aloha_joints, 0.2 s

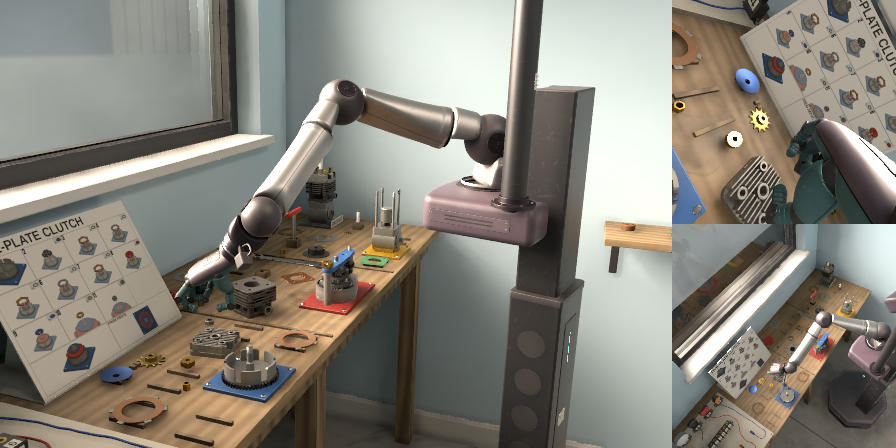R joints -41 76 45 69 77 -53 -100, 406 564 91, 12 -17 -98, 79 61 -1, 22, tips 16 22 106, 17 73 107, 6 44 74, -10 40 66, -21 39 60. Torso joints 814. Base. Camera -523 1453 618, 55 -79 -26, -82 -57 1
[-0.715, 1.327, 0.787, 1.206, 1.341, -0.927, -1.740, 0.23, 0.016, 0.022, 0.106, 0.017, 0.073, 0.107, 0.006, 0.044, 0.074, -0.010, 0.040, 0.066, -0.021, 0.039, 0.060, 0.814, 0.000, 0.000, 0.000]

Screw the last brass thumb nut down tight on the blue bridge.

[-0.711, 1.324, 0.787, 1.212, 1.340, -0.925, -1.737, 0.23, 0.017, 0.021, 0.106, 0.017, 0.072, 0.108, 0.006, 0.044, 0.074, -0.010, 0.040, 0.066, -0.021, 0.039, 0.060, 0.814, -0.007, 0.035, 0.000]
